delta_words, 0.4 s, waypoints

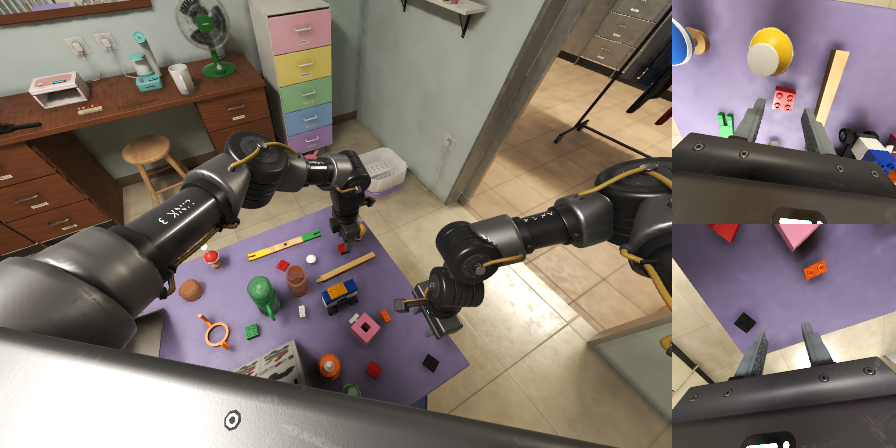R 214 651 195, 0 100 0, -32 0 95, 46. L 28 691 460, 0 100 0, 35 0 -94, 49. Base. Camera 751, 0 80 60, 100 0 0

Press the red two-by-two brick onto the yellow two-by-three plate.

R right 0 L left 2 down 44 near 1 tipaway 0 B500500500
